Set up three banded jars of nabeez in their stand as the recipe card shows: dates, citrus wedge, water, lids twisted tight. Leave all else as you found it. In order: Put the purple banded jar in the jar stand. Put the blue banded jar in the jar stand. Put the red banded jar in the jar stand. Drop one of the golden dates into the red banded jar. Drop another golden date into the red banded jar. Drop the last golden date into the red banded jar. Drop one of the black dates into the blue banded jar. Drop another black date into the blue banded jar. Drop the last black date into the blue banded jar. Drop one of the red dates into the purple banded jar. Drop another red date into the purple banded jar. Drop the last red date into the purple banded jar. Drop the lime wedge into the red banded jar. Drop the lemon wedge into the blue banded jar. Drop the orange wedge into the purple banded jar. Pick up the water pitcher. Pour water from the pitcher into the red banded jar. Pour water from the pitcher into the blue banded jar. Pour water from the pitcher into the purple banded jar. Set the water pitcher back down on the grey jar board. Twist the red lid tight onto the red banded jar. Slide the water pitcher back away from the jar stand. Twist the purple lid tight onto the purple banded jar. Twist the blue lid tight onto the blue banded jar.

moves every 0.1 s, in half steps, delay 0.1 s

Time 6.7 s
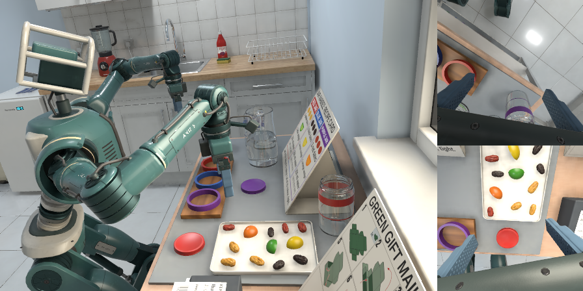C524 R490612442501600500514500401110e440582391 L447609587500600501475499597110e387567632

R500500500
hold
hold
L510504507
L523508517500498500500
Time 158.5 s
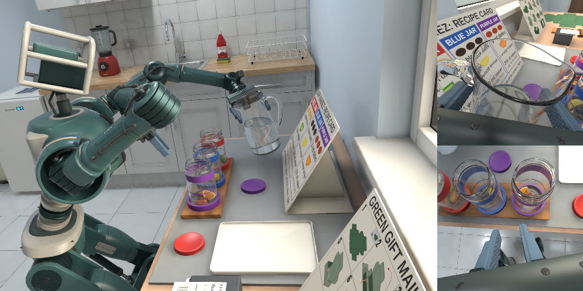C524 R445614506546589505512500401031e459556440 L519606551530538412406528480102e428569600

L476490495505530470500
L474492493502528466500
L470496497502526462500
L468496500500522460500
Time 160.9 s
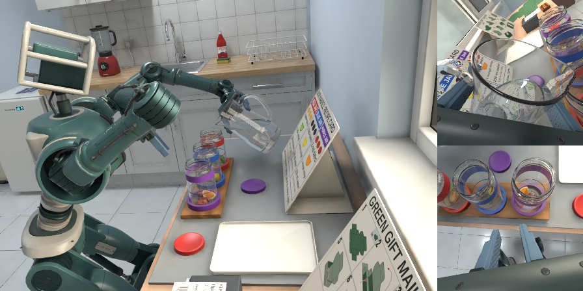C524 R445614506546589505512500401031e459556440 L505609550518531407435575512102e423571609

hold
hold
L498490502493498486500
L496492502489498479500
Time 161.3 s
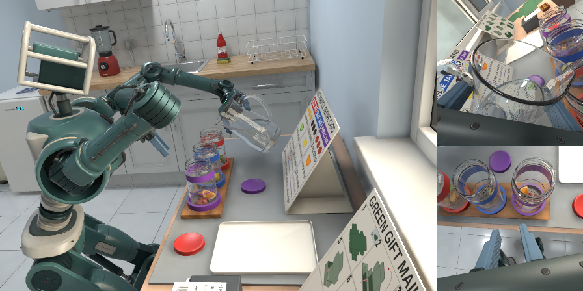C524 R445614506546589505512500401031e459556440 L505609550518531407435575512102e423571609

L496486504491498474500
L496480500495500476500
L496474498497500476500
L496476498497500476500
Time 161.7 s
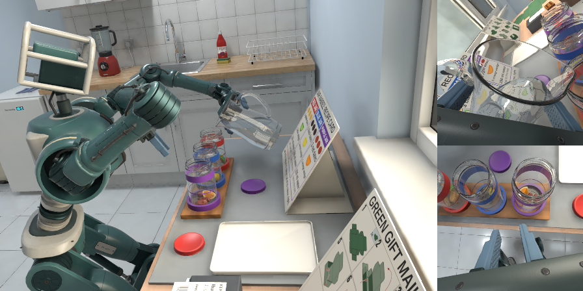C524 R445614506546589505512500401031e459556440 L504609551523524406444582508102e421573613

L496478500497500478500
L496480500499502480500
L496480500499502480500
L496480498497500480500
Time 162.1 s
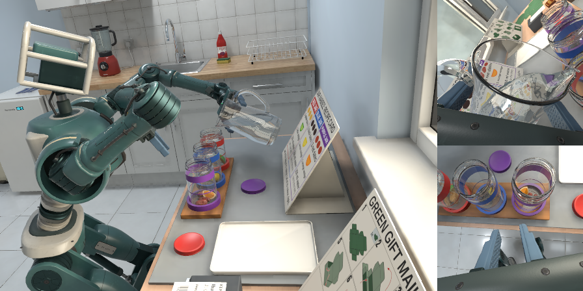C524 R445614506546589505512500401031e459556440 L504607551524522406451587508102e419573614

L496482498
L496486500497500488500
L498486500497502486500
L498486500497502484500
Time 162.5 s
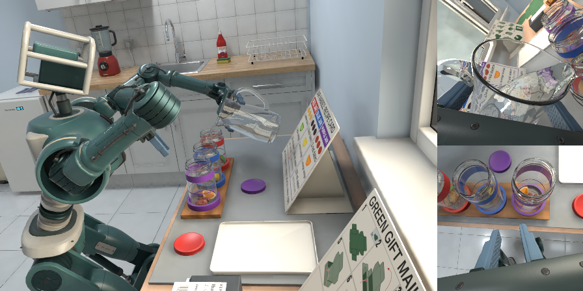C524 R445614506546589505512500401031e459556440 L503606551526521406455589507102e418573616

hold
L498488500497500488500
L498488498
L498486498497500488500
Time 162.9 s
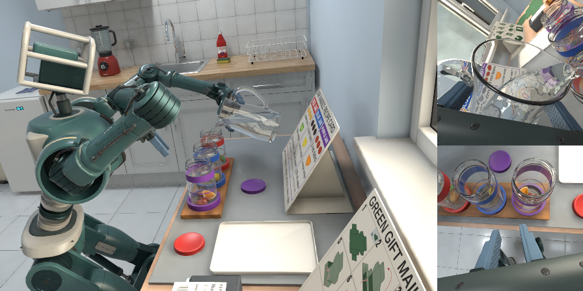C524 R445614506546589505512500401031e459556440 L503606551526519405458591507102e418574616

L498486498497500488500
hold
L498488500497500488500
hold
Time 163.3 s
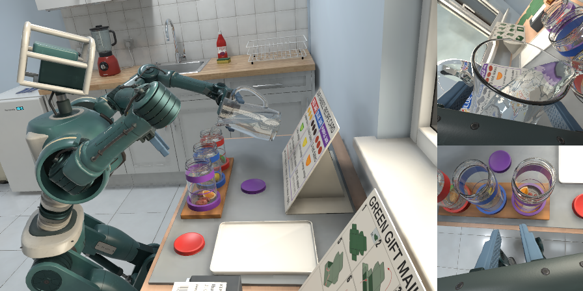C524 R445614506546589505512500401031e459556440 L503605551526519405459591507102e418574616

hold
L496488498498500490500
hold
L498486498497500488500
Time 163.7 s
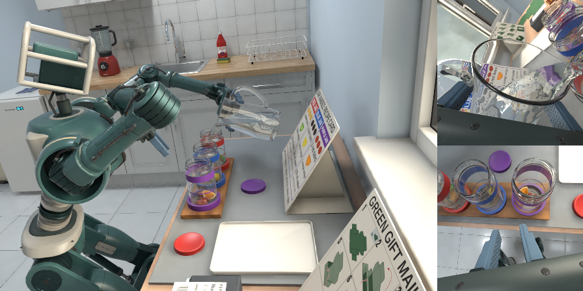C524 R445614506546589505512500401031e459556440 L503605551526518405460592507102e417574617

hold
L498488500
L496490500498500490500
hold
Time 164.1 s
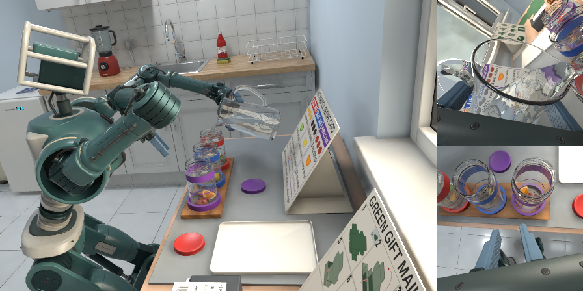C524 R445614506546589505512500401031e459556440 L503605551527518405462592506102e417574617

L498488500
L498488500500500490500
L498488500499500488500
hold
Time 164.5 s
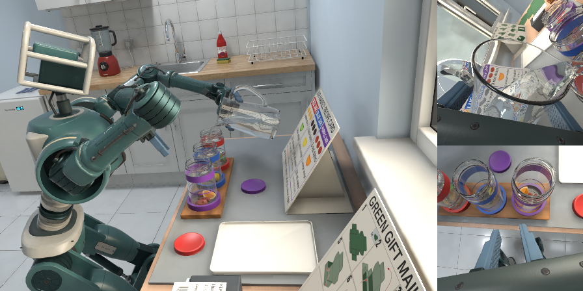C524 R445614506546589505512500401031e459556440 L503604551527518405463593507102e417574617

hold
L498490500498502490500
L498488500
L498488498497500488500
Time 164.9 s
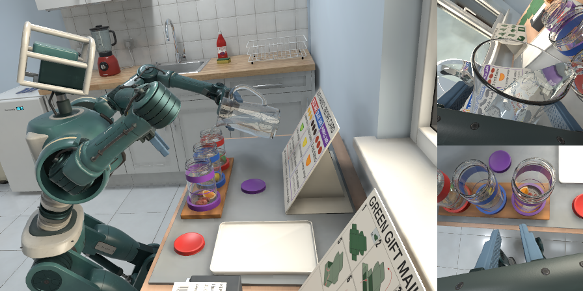C524 R445614506546589505512500401031e459556440 L503604551527517405464593507102e417574617

hold
hold
L498490500498500490500
hold
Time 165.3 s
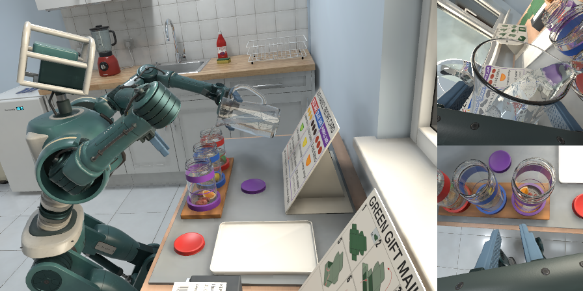C524 R445614506546589505512500401031e459556440 L503604551527516405465594506102e416575617

L498492500500500494500
L500496498500500500500
L502500498498500506500
L504502500498500508500
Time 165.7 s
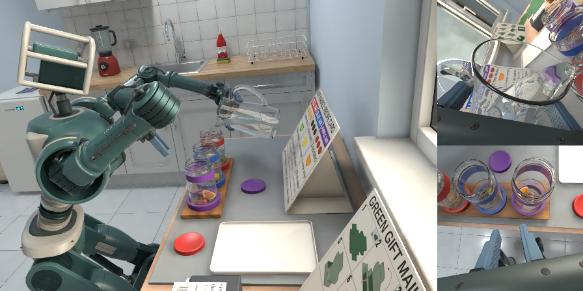C524 R445614506546589505512500401031e459556440 L503605551527518405462592507102e417574617

L504502502498500506500
L502500500498500504500
hold
hold
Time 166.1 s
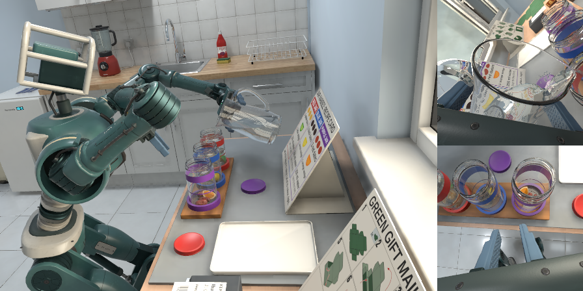C524 R445614506546589505512500401031e459556440 L504607551525521405453588507102e419574615

hold
hold
L500492500
hold
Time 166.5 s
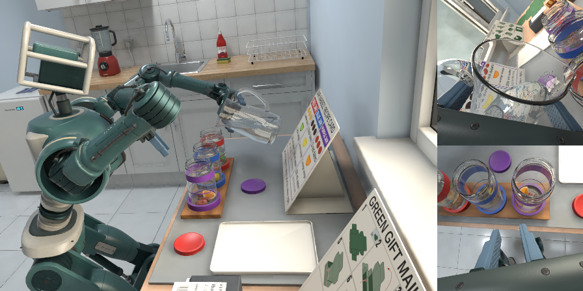C524 R445614506546589505512500401031e459556440 L504607551525520405453588507102e419574615

hold
hold
hold
hold
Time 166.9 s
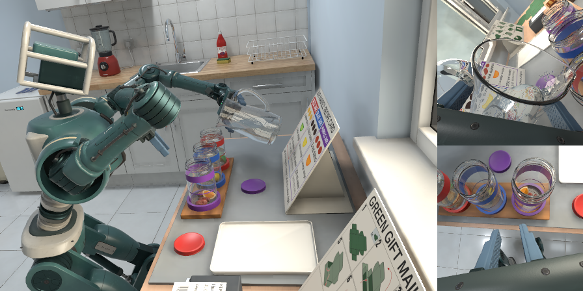C524 R445614506546589505512500401031e459556440 L504607551525520405453588507102e419574615

hold
hold
hold
hold
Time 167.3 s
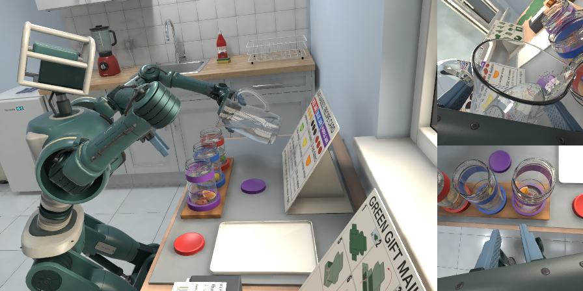C524 R445614506546589505512500401031e459556440 L504607551525520405453588507102e419574615

hold
hold
hold
hold
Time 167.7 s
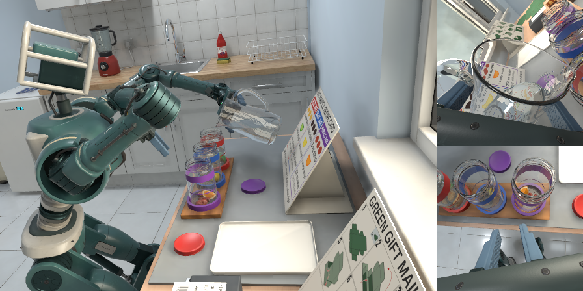C524 R445614506546589505512500401031e459556440 L504607551525520405453588507102e419574615

hold
hold
hold
hold
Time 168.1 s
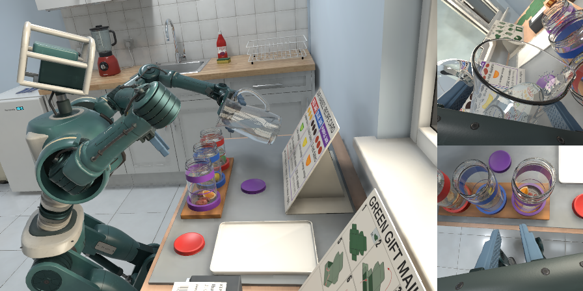C524 R445614506546589505512500401031e459556440 L504607551525520405453588507102e419574615

L499486488500502492500
L501482472502504492500
L498482452
L493484434
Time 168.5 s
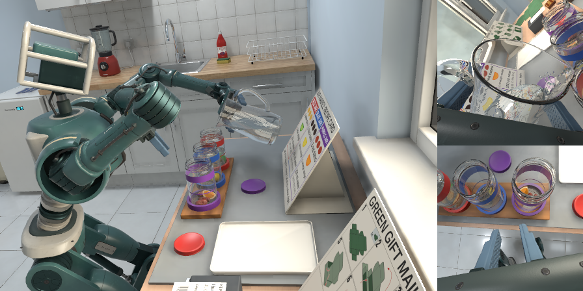C524 R445614506546589505512500401031e459556440 L504605547523522405453588509102e420573614

L488488418498502492500
L485488409
L486492413
L486494427498500490500
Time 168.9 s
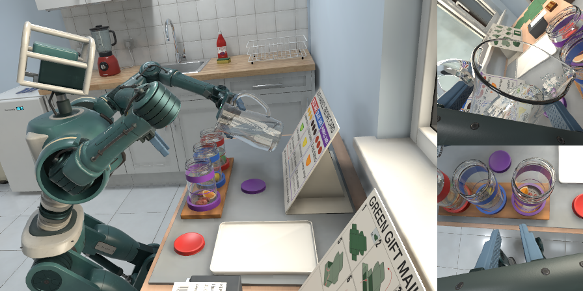C524 R445614506546589505512500401031e459556440 L502605530523522405453588509102e422571610

L487498449497500488500
L486500469497500488500
L491494486497500484500
L494486496497500478500
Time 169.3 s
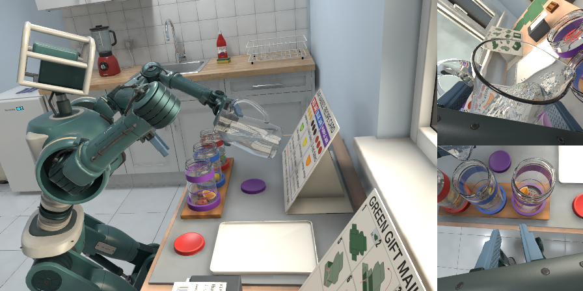C524 R445614506546589505512500401031e459556440 L499607519523521405455589509102e424571607

L494480502499500476500
L494480500499500478500
L496482500497500482500
L494484498497500484500
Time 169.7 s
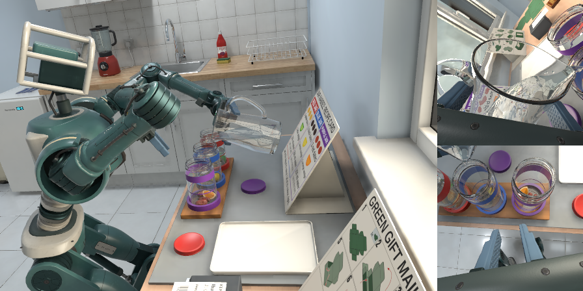C524 R445614506546589505512500401031e459556440 L499605519525518405465593509102e423572609

hold
L498488500497502488500
L498490500
L498490500498500490500
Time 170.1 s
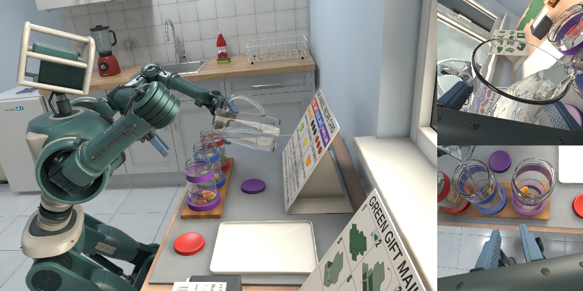C524 R445614506546589505512500401031e459556440 L498604519525517405468594508102e423573610

hold
L498488500498500490500
L498490500498500490500
L498490498500500490500
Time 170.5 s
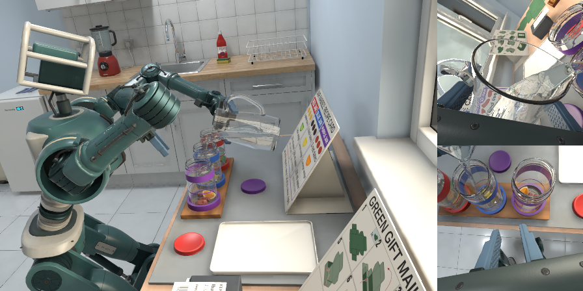C524 R445614506546589505512500401031e459556440 L498604519526516405469595508102e422573610

L496490498500500490500
hold
L498490500498500490500
hold
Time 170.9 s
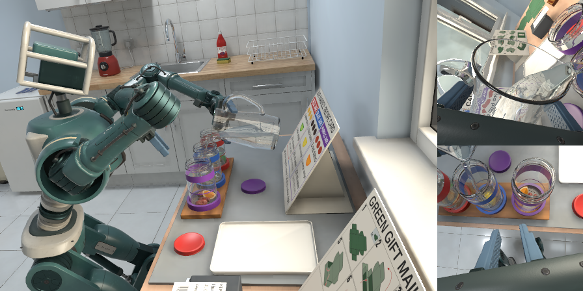C524 R445614506546589505512500401031e459556440 L498603519526517405470595508102e422573611

L498490500498500490500
L498490500498500490500
L498490500498500490500
L498490500498500490500
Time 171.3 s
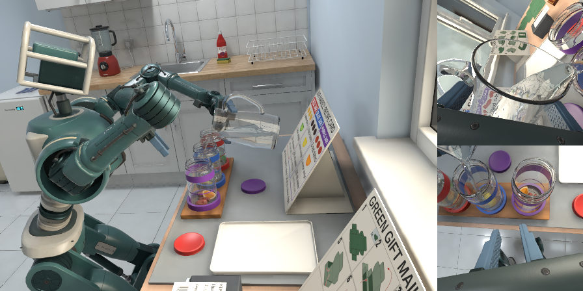C524 R445614506546589505512500401031e459556440 L498603519527516405472596508102e422573611

hold
L498490500500500490500
L498490500
L496490500498502490500e500490496
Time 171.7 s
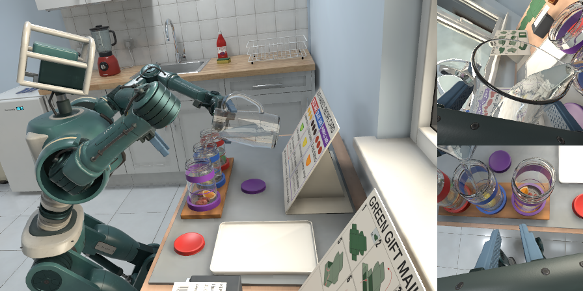C524 R445614506546589505512500401031e459556440 L498603519527516405473596508102e422573611

L496490500498502490500e500490496
Le500494498
L498490500
L498492500498500490500
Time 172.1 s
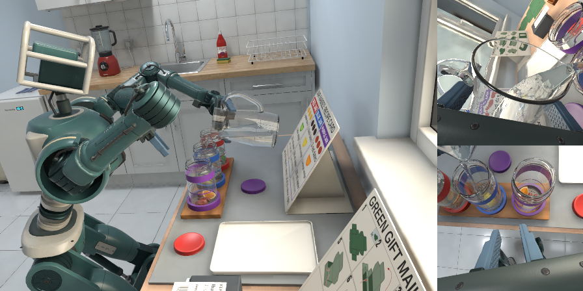C524 R445614506546589505512500401031e459556440 L497602519527515405475596508102e422571610

L498492500
hold
L498490500500500490500
hold
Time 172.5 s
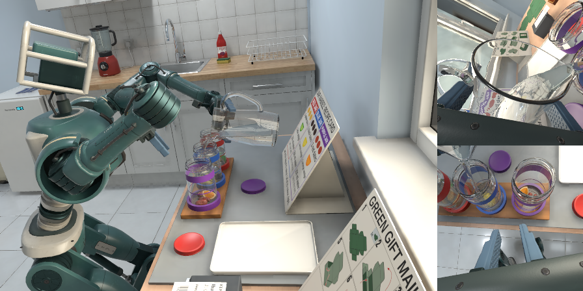C524 R445614506546589505512500401031e459556440 L497602519527514405476597508102e422571610

L498490500
L498492500498500492500
L498492500498500490500
L498492500
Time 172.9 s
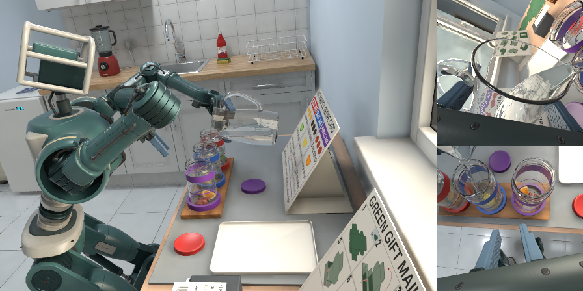C524 R445614506546589505512500401031e459556440 L497602519527514405478597508102e422571611

L500494500498500496500
L502498500498500502500
L504502500498500506500
L504502500500500508500
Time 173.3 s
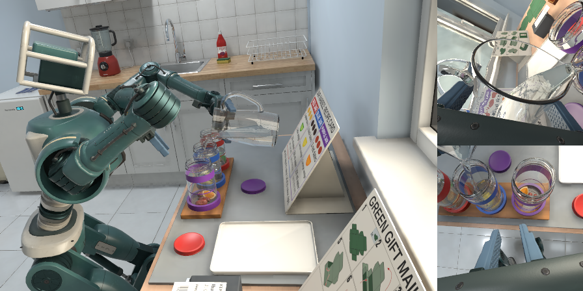C524 R445614506546589505512500401031e459556440 L498603519527515405474596508102e422571610

L504502500500500508500
L502500500498500506500
L502498500
hold
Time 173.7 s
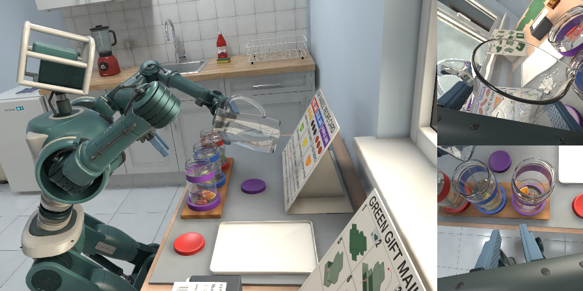C524 R445614506546589505512500401031e459556440 L498604519525518405464593508102e423569608

hold
hold
hold
hold
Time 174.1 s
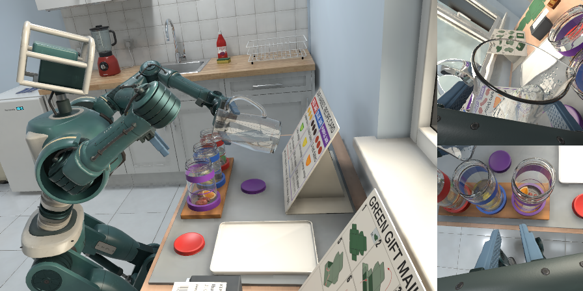C524 R445614506546589505512500401031e459556440 L499604519525518405465593508102e423570608

L498490500
hold
hold
hold
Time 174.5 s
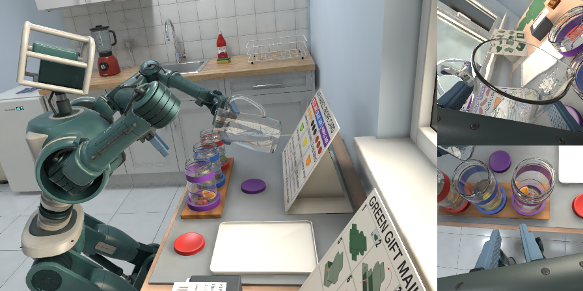C524 R445614506546589505512500401031e459556440 L498604519525518405465593508102e423569608

hold
hold
hold
hold
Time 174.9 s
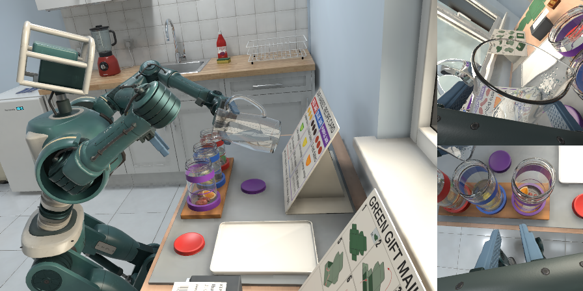C524 R445614506546589505512500401031e459556440 L498604519525518405465593508102e423569608

hold
hold
hold
hold
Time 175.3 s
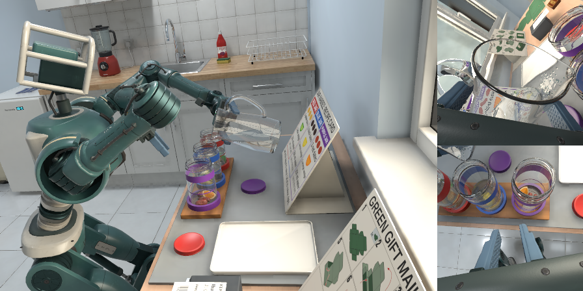C524 R445614506546589505512500401031e459556440 L498604519525518405465593508102e423569608

hold
hold
hold
hold
